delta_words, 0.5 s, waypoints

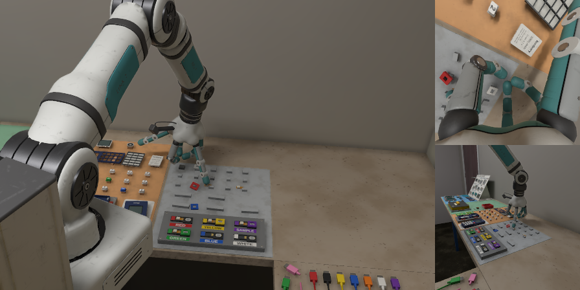R -75 795 1193, -19 98 11, 49 0 87, 13, tips 0 -15 133, 113 -37 129, 9 12 132, -9 12 133, -112 -37 130. Base. Camera 822, 2 53 85, 100 -4 0

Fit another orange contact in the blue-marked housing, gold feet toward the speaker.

R right 1 up 12 tipaway 0 close 1t500500499i500500500m500500500r500499500l500501500 B500500500
